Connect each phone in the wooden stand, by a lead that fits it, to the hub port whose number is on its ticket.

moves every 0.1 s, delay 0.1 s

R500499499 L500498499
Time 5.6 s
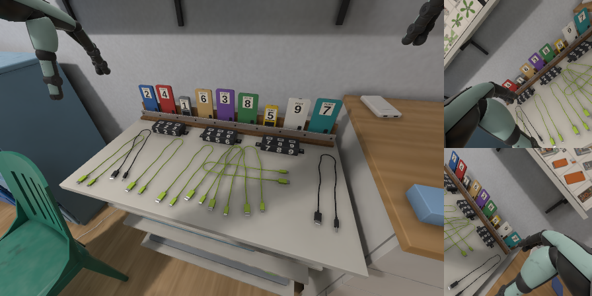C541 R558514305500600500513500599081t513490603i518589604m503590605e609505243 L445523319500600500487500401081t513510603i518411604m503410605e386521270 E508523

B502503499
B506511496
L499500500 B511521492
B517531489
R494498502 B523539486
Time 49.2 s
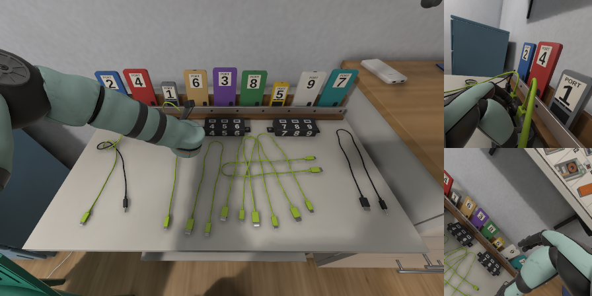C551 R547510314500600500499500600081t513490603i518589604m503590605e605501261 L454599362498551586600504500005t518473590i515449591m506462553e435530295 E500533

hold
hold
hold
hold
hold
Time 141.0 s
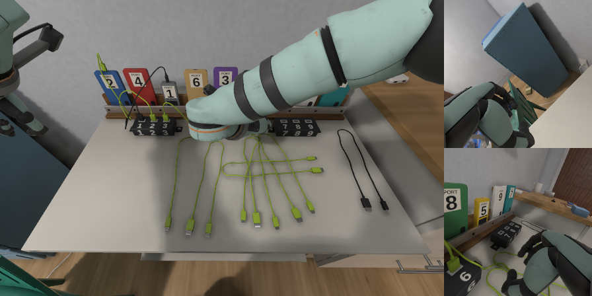C551 R521588335503589546600493506015t514520591i514558591m506537562e549511288 L419556300501600500600499500015t514480590i514441592m505463562e388500250 E500533

R527487467473499499500
R527494467473499499500
R527501468472499500500
R527508468472499500500
R527513468472498500500
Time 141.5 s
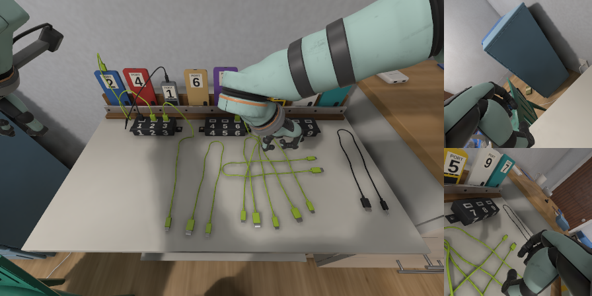C551 R535585316504600497599496512014t514520591i514558591m506537562e564503284 L418556300501600500600499500015t514480590i514441592m505463562e388501250 E500533

R527515468473498501500
R527516468473499501500
R525516469474499501500
R522517472478499501500
R517516478486499500500
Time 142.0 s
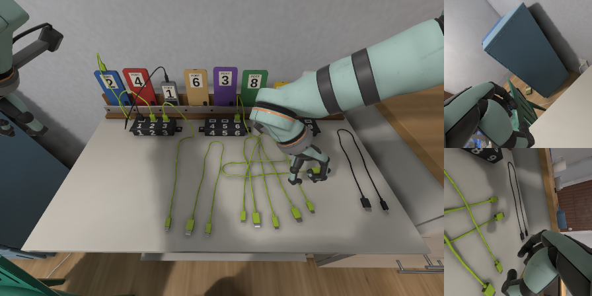C551 R549594298503587451599504515014t514520591i514558591m506537562e574508285 L418556300501600500600499500015t514480590i514441592m505463562e388501250 E500533

R512515484493500500500
R506509492497500500500
R502502497
hold
hold
R501509500501499500500t500502500i500497500
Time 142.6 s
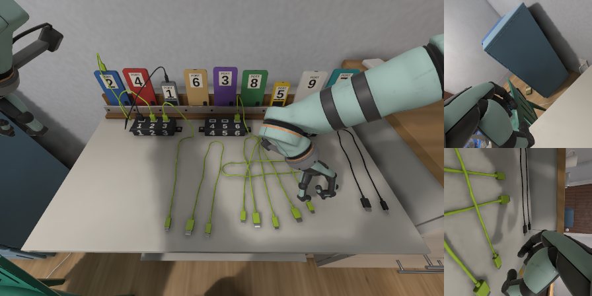C551 R553600292504581442599506515014t514520591i514558591m506537562e577512286 L418556300501600500600499500015t514480590i514441592m505463562e388501250 E500533

R501519500t500501499i500498499
R500519500500499500500t500505498i501495498m500500499
R500515499t500502500i500500501m499500500
R501508499t500503499i500497499m500500499
Rt500499501i500500501m500500501
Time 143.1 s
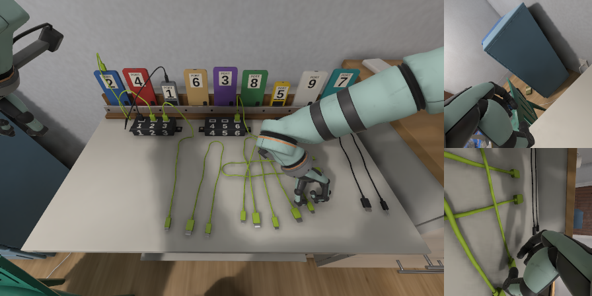C551 R553608292505581442598506516009t514524590i515555591m505537562e575518289 L418556300501600500600499500015t514480590i514441592m505463562e388501250 E500533

Rt500501500i500497500
Rt501505498i501494498m500500498
Rt500501500i500498500m500500501
Rt500503501i500496501m500500501
hold
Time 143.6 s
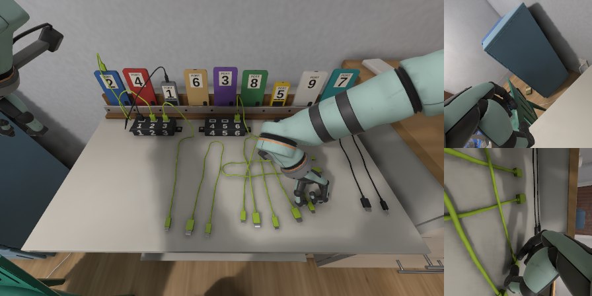C551 R553609292505582442598506516004t515527589i515551591m505537562e575519289 L418556300501600500600499500015t514480590i514441592m505463562e388501250 E500533

Rt500503501i500496501
Rt500500499i500499499
Rt501504497i501495497m500500498
Rt501508495i502492495m500500497
Rt501506497i501494497
R500497499501499500500t500502499i500497499m500500497
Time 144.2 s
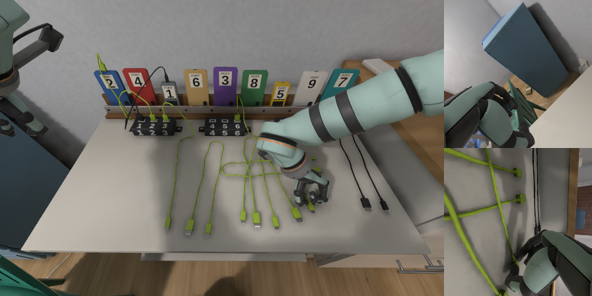C551 R553608292505582442598506516002t515528590i516549591m505537560e575518289 L418556300501600500600499500015t514480590i514441592m505463562e388501250 E500533

R501487500501496501500
R503477502502492501500m500500497
R512476510504485500500t501505499i501495498
R521481520504479500500m500500497
R528485526504475499500
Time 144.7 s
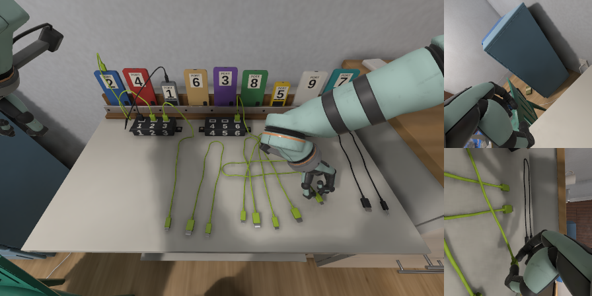C551 R557600296514584448594506534002t515528590i515548591m505537556e576511286 L418556300501600500600499500015t514480590i514441592m505463562e388501250 E500533

R531488529503474498500t500507497i501494497m500500498e516492490
R530493532502474498500t500508496i501493496m500501498e524504493
R529499533501473497500t500509496i501492496e522509496
R527506534500474496500t501510495i502491495e513510500
R525511534499477495500t501511494i502490494e507511503
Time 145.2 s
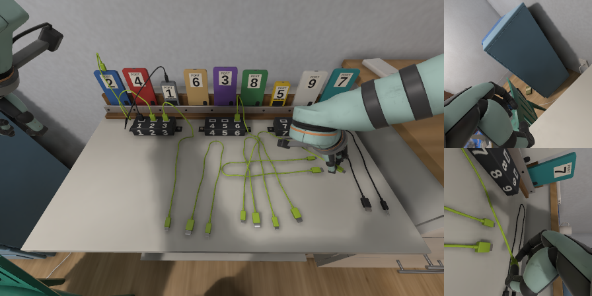C551 R572597312536585462570502571002t515528590i515548592m505538553e586508281 L418555300501600500600499500015t514480590i514441592m505463562e388501250 E500533

R522516530499484496500
R517519524500492498500i502489494
R510518513
R503516503501498500500
R500509499t501509496i500491495
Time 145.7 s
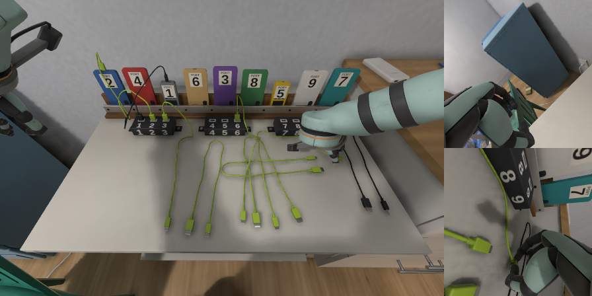C551 R583606327549582470551501586002t514528590i517548592m505538553e588515283 L418555300501600500600499500015t514480590i514441592m505463562e388500250 E500533

Rt501506498i499494497m500500499
Rt501505498
Ri501495497
Rt501504498i501496498
Rt500501499i500499499
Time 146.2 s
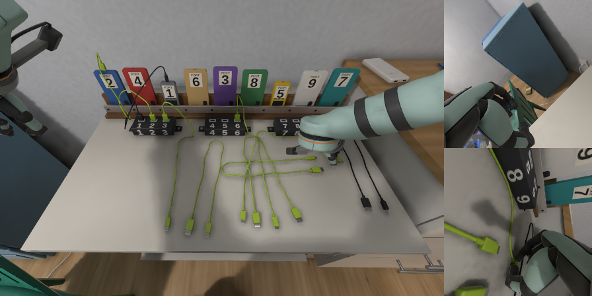C551 R582608327549582471550500587002t514528591i515548592m505538552e588516284 L418555300501600500600499500015t514480590i514441592m505463562e388500250 E500533

Rt500499500i500501500
Rt500499500
Rt500498500i500502500
Rt500497500i499503500
Rt500494501i499507500m500500502
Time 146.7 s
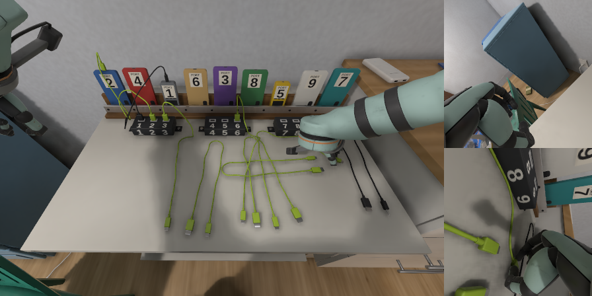C551 R582608327549582471550500587005t514526590i515550592m505538552e588516284 L418555300501600500600499500015t514480590i514441592m505463562e388500250 E500533

Rt500493501i499508499m500499505
Rt500496500m500500506
Rm500500505
Ri500501500m500500505
hold
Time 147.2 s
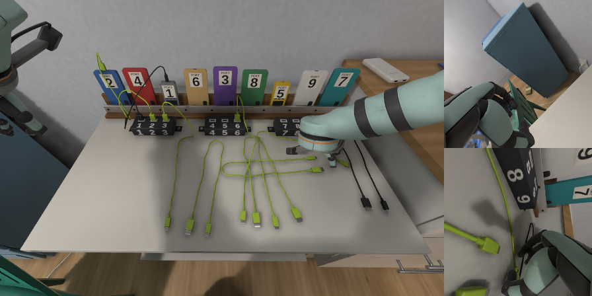C551 R582608327549582471550500587015t514520591i514559591m505537559e588516284 L418555300501600500600499500015t514480590i514441592m505463562e388500250 E500533

hold
R500496499m500500501
R500493499
R501489499
R501484499
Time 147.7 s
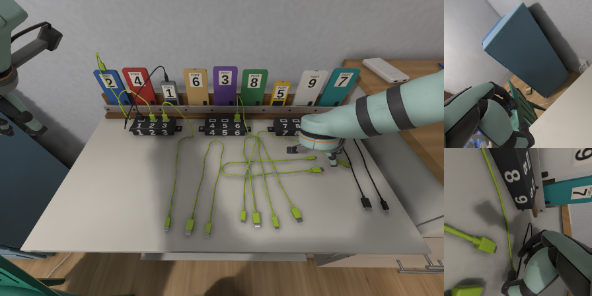C551 R582606327549582471550500587015t514520591i514559591m505537562e588516284 L418555300501600500600499500015t514480590i514441592m505463562e388500250 E500533

R500478499
R500475499e505491493
R500483499
hold
hold
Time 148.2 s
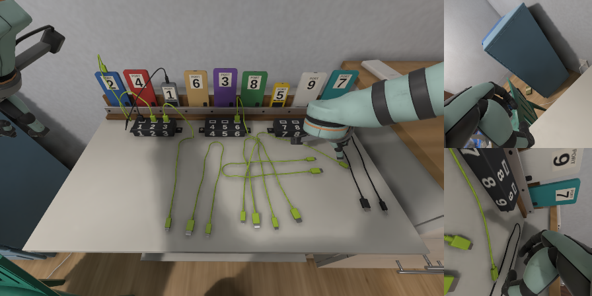C551 R582598327549582472550500587015t514520591i514559591m505537562e590511281 L418556301501600500600499500015t514480590i514441592m505463562e388501251 E500533

hold
R487492493501506502500t500497500i500503500
R474485485503511504500t499492500i499508500
R465481481504514504500t499491501i499511501
R461480480504516504500t499491501
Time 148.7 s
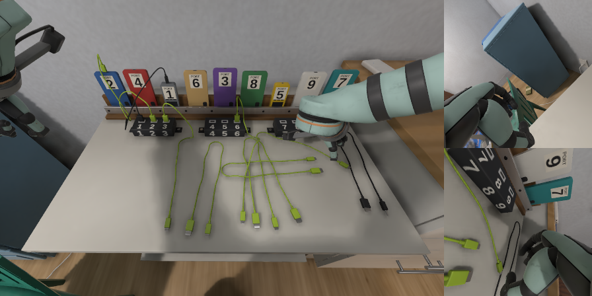C551 R575594323543585469559500581023t514515591i514564592m505537562e588509280 L418556301501600500600499500015t514480590i514441592m505463562e388501251 E500533

R459480480503517505500
R459480480502518505500
R458483479501519504500
R457488478501519504500
R457497478501518505500
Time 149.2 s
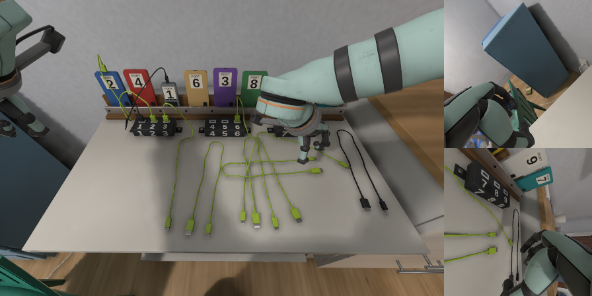C551 R551585312525589463582501557033t513508592i513570592m505537562e576504282 L418556301501600500600499500015t514480590i514441592m505463562e388501251 E500533

R457506478500518505500
R458511479498519504500
R458513479498519504500e479526516
R458514478498518504500
R459515478497517503500
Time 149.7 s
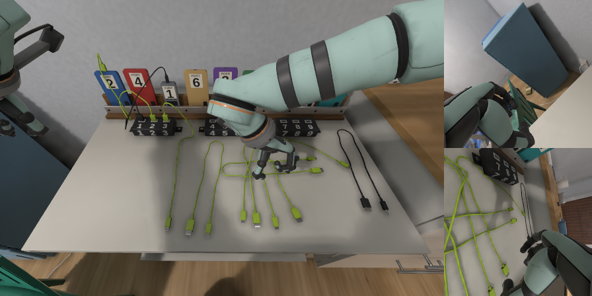C551 R527589300504590457596508526033t513508592i513570592m505537562e564511288 L418556300501600500600499500015t514480590i514441592m505463562e388500250 E500533

R462515480496516503500
R466516482496515503500
R474516486498510503500
R483515491499505502500
R492509495
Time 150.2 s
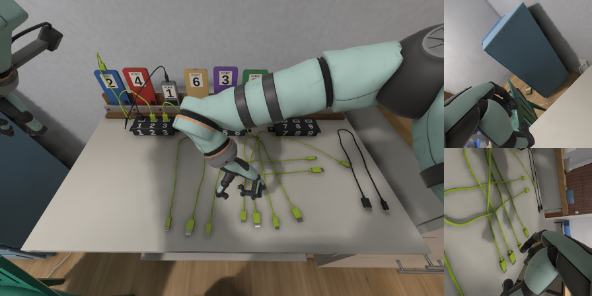C551 R509598291490588453599512502033t513508592i513570592m505537562e554525293 L419555300501600500600499500015t514480590i514441592m505463562e388500250 E500533

hold
hold
hold
R501509499
R500517499
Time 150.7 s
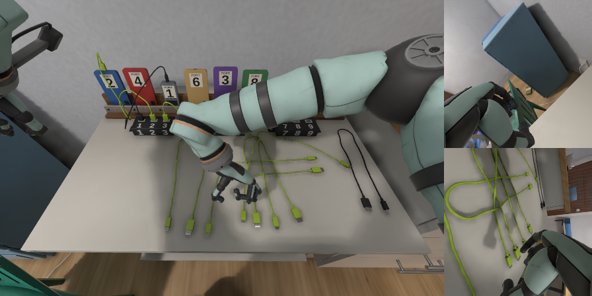C551 R507600290489587453599512501033t513508592i513570592m505537562e553527294 L419555300501600500600499500015t514480590i514441592m505463562e388500250 E500533

R500516499
R501511499501499500500
R501506499
R500501498
R496499497
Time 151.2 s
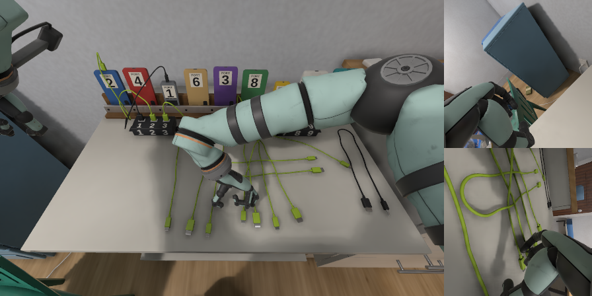C551 R507607290490588453599512502033t513508592i513570592m505537562e551532295 L419555300501600500600499500015t514480590i514441592m505463562e388500250 E500533

R492498496
R490498497
R488499498
R488499498
R490498498
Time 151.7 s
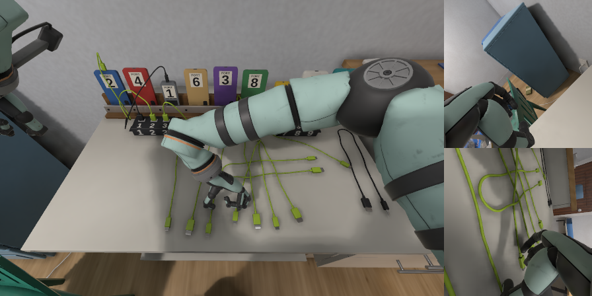C551 R502607289490588453599512502033t513508592i513570592m505537562e547533294 L419555300501600500600499500015t514480590i514441592m505463562e388500250 E500533

R495499498
R499499499
hold
hold
R502498499i500499499
